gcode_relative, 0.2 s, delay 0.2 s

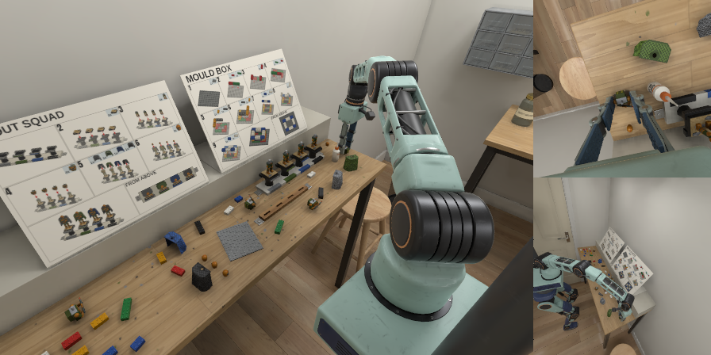R 517 -482 33, 1 1 -100, -10 99 1, 35. Base. Camera -35 394 635, 60 -51 -61, -64 -77 1

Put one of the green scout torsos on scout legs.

G91 G1 X0.0 Y0.0 Z8.9 A0.0 B0.0 C0.0 S27.1
